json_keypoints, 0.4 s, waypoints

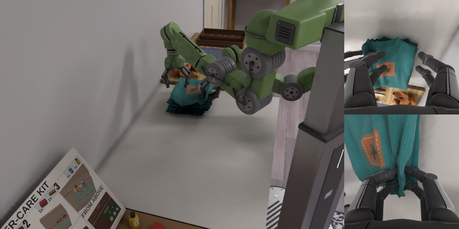R 472 123 80, 32 32 -89, -63 -63 -46, 2, tips 18 -11 144, 18 8 144, -18 9 144, -18 -10 145. L 541 246 166, -6 -4 -100, 69 72 -7, 70, tips 18 43 147, 18 -43 147, -18 -42 147, -18 43 146. Base. Camera -579 984 916, 70 -43 -57, -56 -83 -5
{"right": {"points": [433.5, 84.6, 187.2, 479.1, 130.3, 85.4, 465.2, 116.2, 75.3], "thumb": [18.5, -10.7, 144.3], "index": [18.4, 7.5, 143.8], "middle": [-18.4, 9.4, 144.2], "ring": [-18.4, -9.7, 144.5]}, "left": {"points": [548.2, 251.5, 285.8, 572.6, 278.7, 163.0, 510.3, 214.3, 169.2], "thumb": [18.4, 43.0, 146.5], "index": [18.4, -42.8, 146.8], "middle": [-18.4, -42.5, 146.5], "ring": [-18.4, 42.8, 146.4]}, "base": [0.0, 0.0, 0.000]}

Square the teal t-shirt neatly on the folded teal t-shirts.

{"right": {"points": [433.3, 84.1, 188.8, 478.7, 129.4, 86.9, 466.1, 116.8, 77.7], "thumb": [18.9, 0.5, 139.1], "index": [18.4, -7.7, 136.3], "middle": [-18.4, -7.6, 136.1], "ring": [-18.4, 9.3, 135.5]}, "left": {"points": [548.5, 251.8, 285.9, 573.1, 279.2, 163.0, 510.5, 214.4, 169.3], "thumb": [18.4, 43.2, 146.5], "index": [18.4, -43.2, 146.8], "middle": [-18.4, -42.8, 146.5], "ring": [-18.4, 43.2, 146.4]}, "base": [-0.1, 0.0, 0.000]}
